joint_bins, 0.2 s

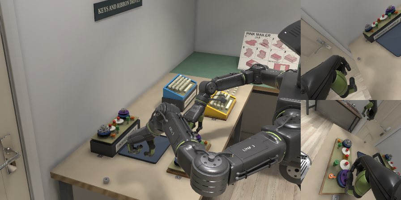R joints 68 57 -79 108 92 -51 -24, 439 -152 894, -3 2 -100, 36 93 1, 12, tips 17 26 107, 19 60 108, 6 45 63, -10 42 56, -22 41 51. L joints 85 60 -81 112 60 -73 56, 517 255 1000, 0 -1 -100, -100 -2 0, 11, tips 17 -28 106, 18 -66 108, 6 -43 74, -10 -40 66, -21 -39 59. Torso joints 424. Base. Camera 66 1184 1687, 37 -83 -41, -91 -41 0

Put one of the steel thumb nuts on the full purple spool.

127 133 124 148 73 135 217 0 128 129 127 128 127 127 128 128 128 128 128 128 128 128 128 128 128 128 127 128 128 128 31 128 128 128 128 128 128 128 128 128 128 128 128 128 128 128 128 128 128 128
